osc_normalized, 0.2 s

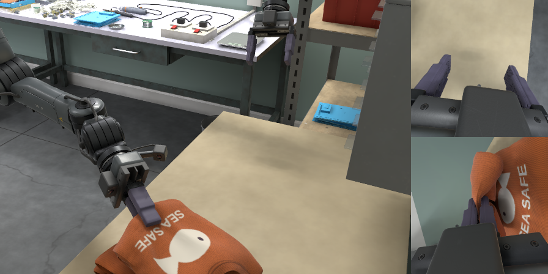R 650 -433 870, 79 -51 -34, -35 8 -93, 8. L 677 132 998, 13 -65 -75, -98 1 -18, 90. Base. Camera 964 -964 1366, -34 81 -47, 92 40 4

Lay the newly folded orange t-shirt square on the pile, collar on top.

[-0.059, 0.013, -0.050, -0.028, -0.090, -0.001, 0.91, 0.000, 0.000, 0.000, 0.000, 0.000, 0.000, -0.92, 0.000, 0.000, 0.000]
